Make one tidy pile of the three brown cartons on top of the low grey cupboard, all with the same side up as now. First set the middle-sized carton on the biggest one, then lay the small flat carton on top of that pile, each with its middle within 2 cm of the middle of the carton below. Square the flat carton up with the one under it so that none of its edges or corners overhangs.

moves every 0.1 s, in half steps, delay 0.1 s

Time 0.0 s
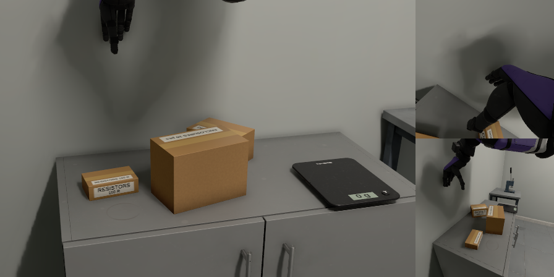C521 R446560553500600500475500597093t515490622i521603619m504605623r487605619l472601598e509514468

hold
Rt500498500i500502499
Rt500491498i500510495m500506497r500503499
Rt499482493i500522486m500513492r500506497l499506496
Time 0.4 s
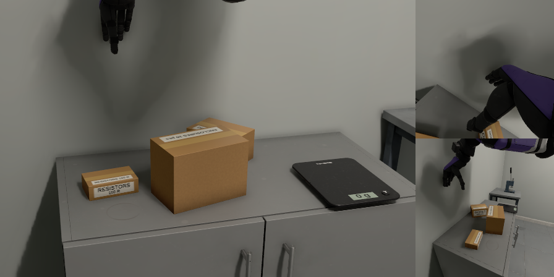C521 R446560553500600500475500597093t515489622i521605619m504605623r487606619l472601598e509514468

Rt500479488i500522483m500519487r500519488l499511492
Rt501483487i500516485m500518486r500522483l498517485
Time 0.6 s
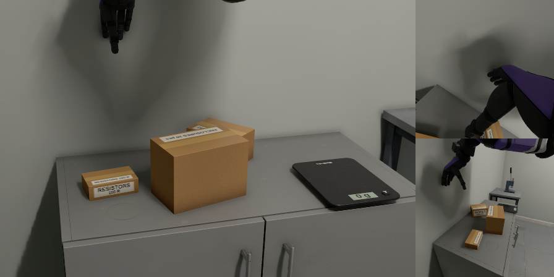C521 R446561553500600500475500597093t514477618i521618612m504614618r487610617l471605596e509514468

Rt499490489m500511490r500520484l498515485
Rt500495494i500509491m500508493r500510491
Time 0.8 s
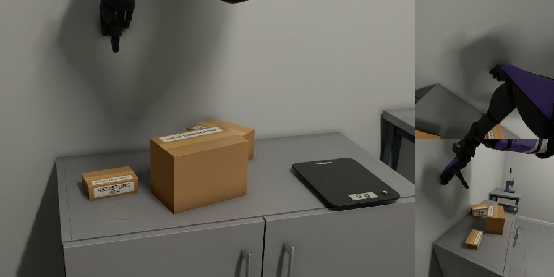C521 R446561552500600499474501597093t515466609i521623605m504623610r487623608l470616587e509515468

Rt500498497i500509492m500510492r500508493l499504494
Rt501500499i500507494m500508494r500504496
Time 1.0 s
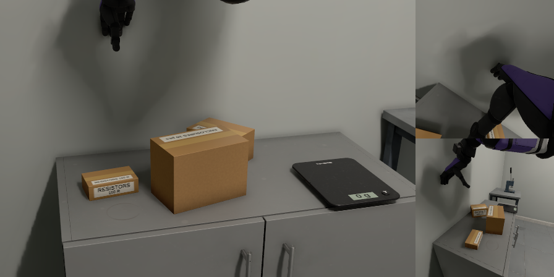C521 R446562551500600499475501597093t514463606i521625603m504625607r488625606l469621580e509515468

R503492512503504503500t500509506i500494507m500497505r500497503l502496505
R514498512504508505500t500510509i500492508m500493508r500498503l502496505
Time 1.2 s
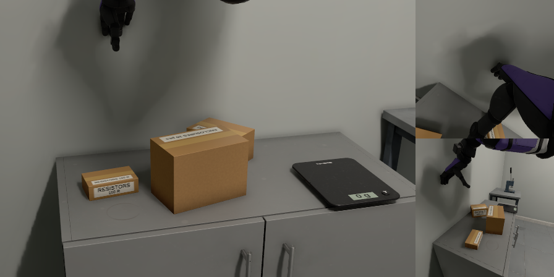C521 R446562551500600499475501597093t515463605i521625603m504626606r488626605l469622579e509515468

R537512506500518506500t500509508i499499501m500501501r500498502l501496505
R562528498499530509500t500507505i500498501m499500500r499497503l501495505
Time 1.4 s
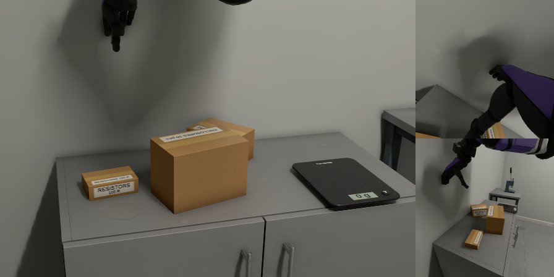C521 R448562553498600500478499598093t515471612i521620609m504621612r488623608l470619584e509515468

R574534495499536513500t501518508i500491504m500494502l501496504
R579536493501538513500t502528511i500485508m500489505
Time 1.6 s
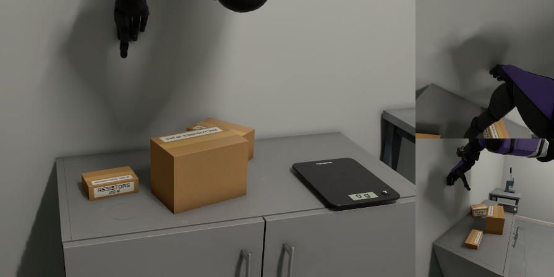C521 R455565552494600500490500599093t515475615i521620608m504623611r487621609l471616587e512518467

R585538495501538513500t500496499i500500501m500498503
R584538497501538513500t500492497i500504498m500503499
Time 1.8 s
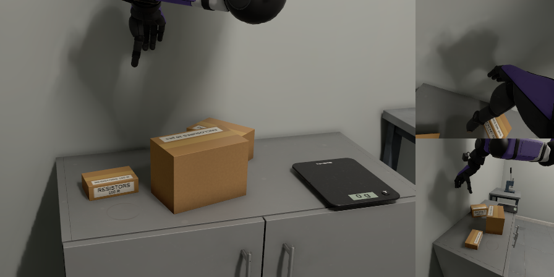C521 R463568552489599501503499600093t516492622i521610613m504615614r487619611l471614588e517522464

R590542503501538513500t499501500i500499500m500501500
R588542508504538514500t499495497i500501499m500501500
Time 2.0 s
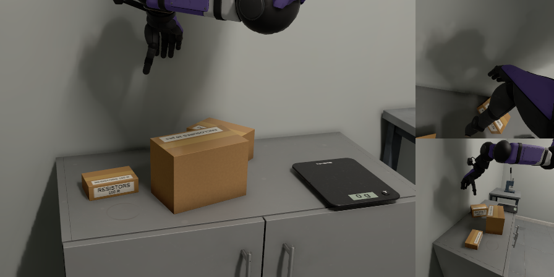C521 R469572551486599502513499599093t516482619i521615611m504618614r487619611l471614588e522525461

R592546513505536511500t500501500i500498501m500498501
R592550518505536511500t499490495i500505498m500501500
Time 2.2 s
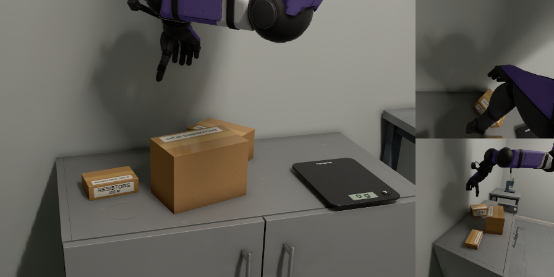C521 R480577553481598507530499595093t515483619i521614612m504618614r487619611l471614588e527528459

R590550527507534510500t500493497m500501500
R588550534506530508500t500494497
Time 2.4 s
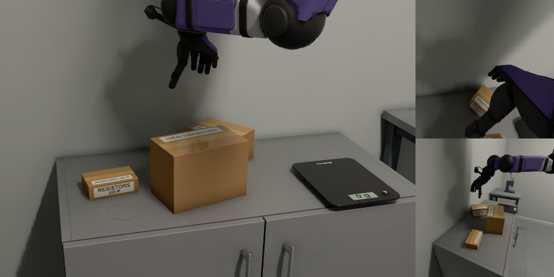C521 R487581554479597509539499592093t515481618i521614611m504617614r487619611l471614588e532530458

R581550538505526507500
R574546541505522507500
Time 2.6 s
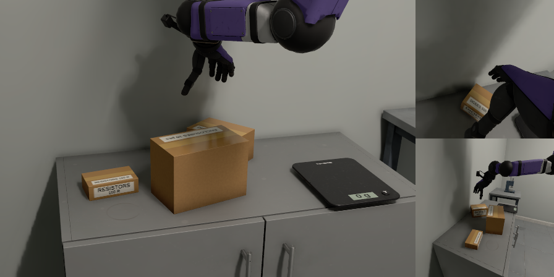C521 R499587559477596515550499586093t515476616i521617610m504619614r487619611l471614588e535532457

R557538532504516505500
R537524521
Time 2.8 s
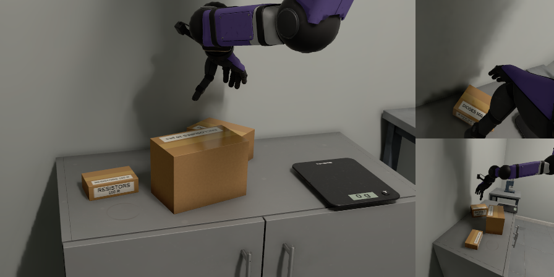C521 R506592563476595518557499582093t515476616i521618610m504619614r487619611l471614588e538532459

R515510509501504502500
hold
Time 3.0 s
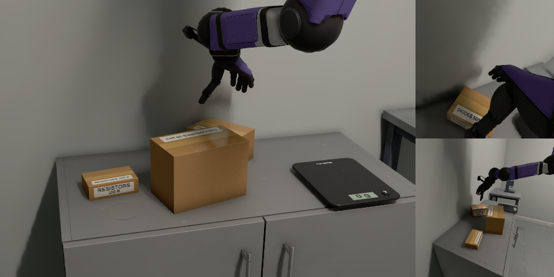C521 R509594565475595519558499581093t515476615i521618610m504619614r487619611l471614588e539532459

R500500500500500500500
hold
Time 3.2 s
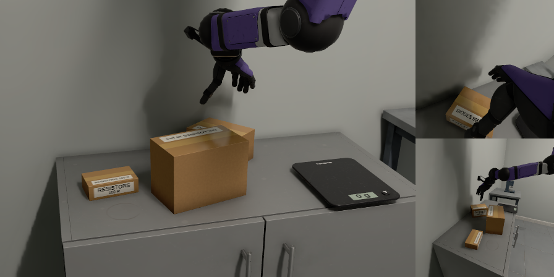C521 R509594565475595519559499581093t515476615i521618610m504619614r487619611l471614588e539532460

hold
R500506500
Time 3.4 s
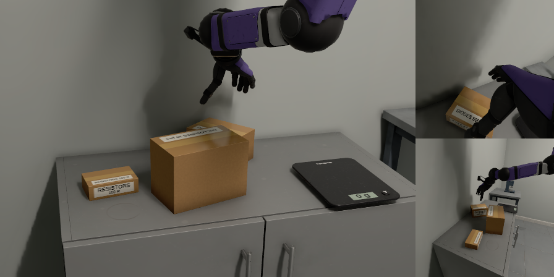C521 R509594565475595519559499581093t515476615i521618610m504619614r487619611l471614588e539532460

R500520500e500518500
R500536500e500536500
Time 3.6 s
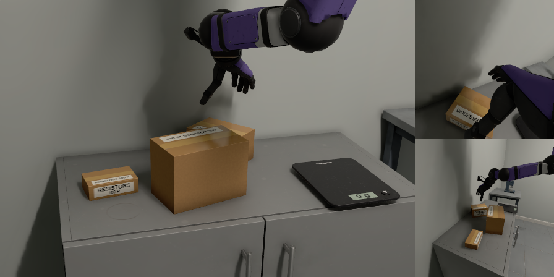C521 R509595565475595519559499581093t515476615i521618610m504619614r487619611l471614588e539532460

R500548500e500548500
R500546500e500546500
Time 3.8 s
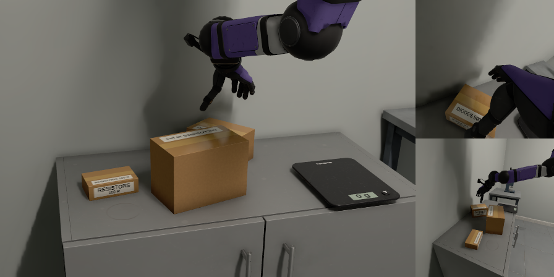C521 R509599565475595519559499581093t515476615i521618610m504619614r487619611l471614588e539535460

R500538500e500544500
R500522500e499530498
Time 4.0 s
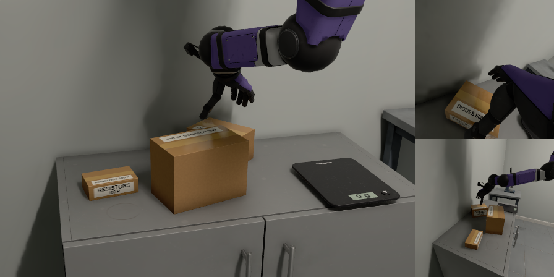C521 R509604565475595519559499581093t515476615i521618610m504619614r487619611l471614588e539540460

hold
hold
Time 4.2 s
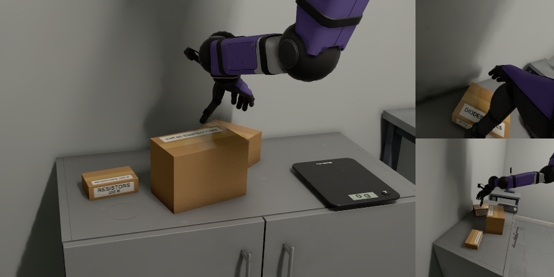C521 R509606565475595519559499581093t515476615i521618610m504619614r487619611l471614588e539544460

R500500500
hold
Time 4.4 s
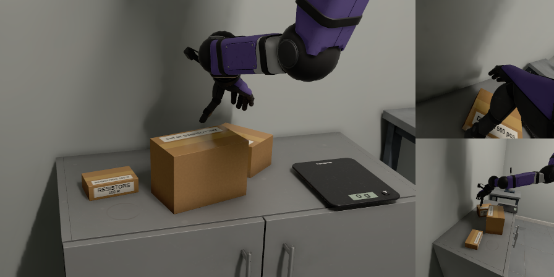C521 R509606565475595519559499581093t515476615i521618610m504619614r487619611l471614588e539544460

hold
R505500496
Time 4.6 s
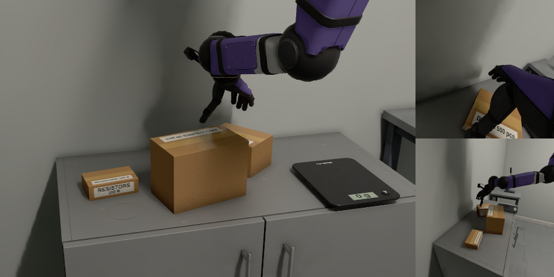C521 R509606565475595519559499581093t515476615i521618610m504619614r487619611l471614588e539544460

R511500489
R523502477
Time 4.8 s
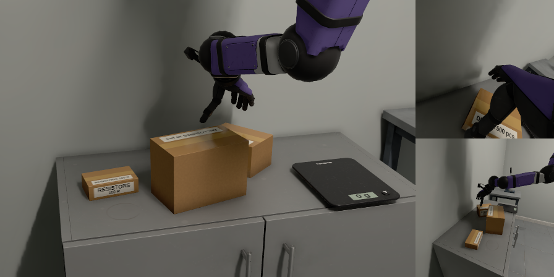C521 R510605565475595519559499581093t515476615i521618610m504619614r487619611l471614588e539544459

R536504467498502501500
R536504467
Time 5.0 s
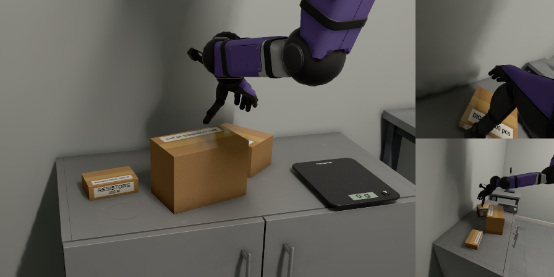C521 R512606562475595519559499581093t515476615i521618610m504619614r487619611l471614588e541545457

R527502478
R511500491
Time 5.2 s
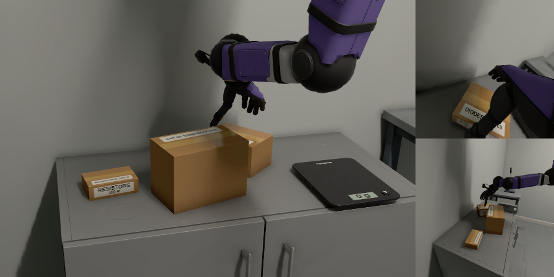C521 R516606559475595519560500580093t515476615i521618610m504619614r487619611l471614588e544546453

R505500496
hold
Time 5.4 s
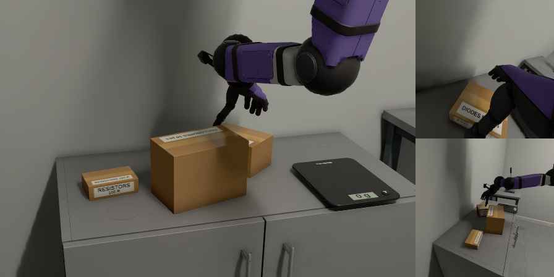C521 R517606558475595519560500580093t515476615i521618610m504619614r487619611l471614588e545547452

hold
hold
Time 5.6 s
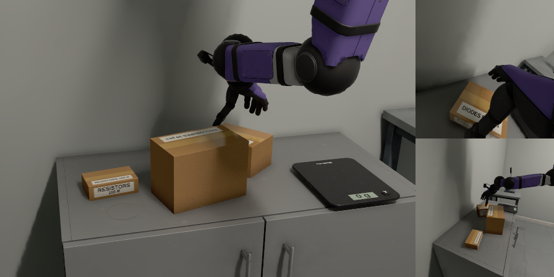C521 R517606558475595519560500580093t515476615i521618610m504619614r487619611l471614588e545547452

R505510491500498500500t500502500i500499500r500499501l500499501
R511522485500494500500t500506503i500497502m500498501r500494504l501495505
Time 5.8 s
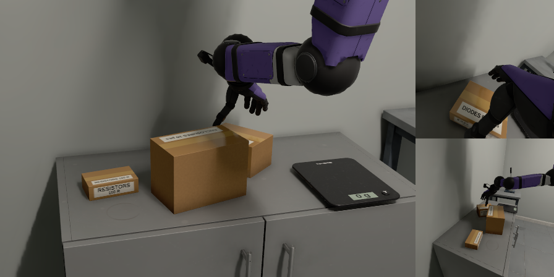C521 R517606558475595519559500580093t515476615i521618610m504619614r487619611l471614588e545547452

R516542480t500506502i500493505m500492505r500492505
R510550487500496500500t500510505i500490507m500489507l500491507
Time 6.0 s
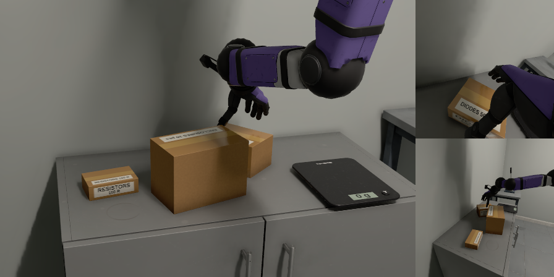C521 R518609556475595518558500582093t515479617i521616611m504618615r487616614l472612591e547548450

R503542492i500498501m500499500r500498501l500497502
R503526497t500513503i500495501m500498500r500497502l500497502
